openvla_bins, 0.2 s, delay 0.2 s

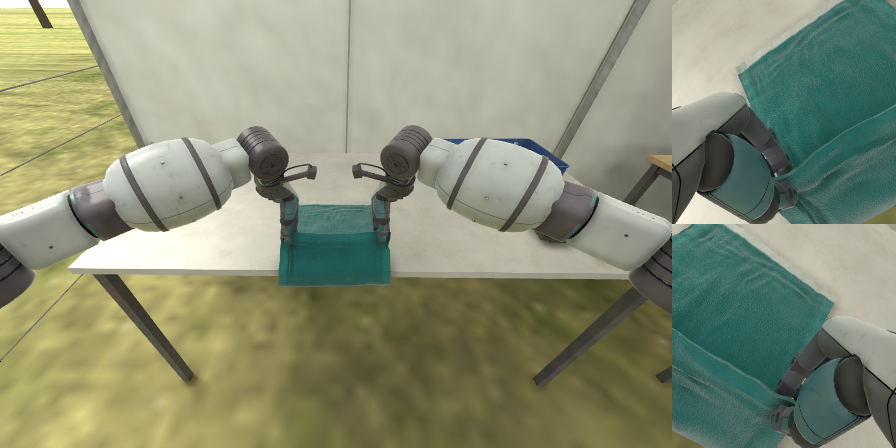R 120 32 721, 0 95 31, 1 -31 95, 0, tips 22 49 152, 29 68 154, 6 65 152. L -126 34 721, 0 95 31, 0 31 -95, 0, tips 22 -49 152, 30 -68 153, 6 -67 152. Base. Head 0 39. Camera 555, 0 -78 -63

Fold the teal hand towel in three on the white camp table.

128 127 141 115 128 128 0 128 128 128 128 128 128 128 128 128 128 128 140 115 128 128 0 128 128 128 128 128 128 128 128 128 128 128 128 128 128
